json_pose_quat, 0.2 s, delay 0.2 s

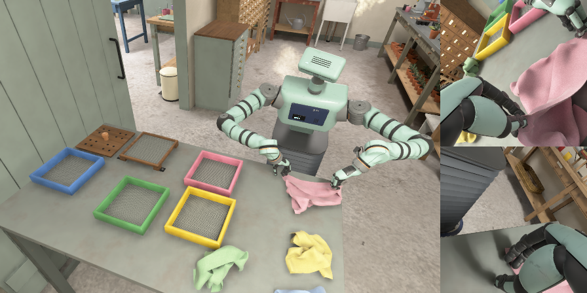R 498 -69 15, 1 -3 -100, -50 86 -3, 19, tips 13 24 105, 18 55 105, 3 56 105. L 580 157 100, 0 0 -100, -58 82 0, 0, tips 16 -40 104, 17 -48 105, 4 -33 101. Base. Camera 1404 -91 858, -74 -22 -63, -32 94 4
{"right": {"position": [0.498, -0.069, 0.015], "rotation": [0.003, -0.260, 0.966, -0.015], "gripper": 0.019, "thumb": [0.013, 0.024, 0.105], "index": [0.018, 0.055, 0.105], "middle": [0.003, 0.056, 0.105]}, "left": {"position": [0.580, 0.157, 0.100], "rotation": [0.000, 0.302, -0.953, -0.002], "gripper": 0.000, "thumb": [0.016, -0.040, 0.104], "index": [0.017, -0.048, 0.105], "middle": [0.004, -0.033, 0.101]}, "base": [0.000, 0.000, 0.000]}

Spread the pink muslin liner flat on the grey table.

{"right": {"position": [0.498, -0.068, 0.027], "rotation": [0.004, -0.227, 0.974, -0.018], "gripper": 0.044, "thumb": [0.013, 0.011, 0.105], "index": [0.018, 0.067, 0.105], "middle": [0.004, 0.068, 0.105]}, "left": {"position": [0.577, 0.153, 0.081], "rotation": [0.001, 0.302, -0.953, -0.002], "thumb": [0.017, -0.067, 0.087], "index": [0.016, -0.027, 0.095], "middle": [0.004, -0.030, 0.099]}}
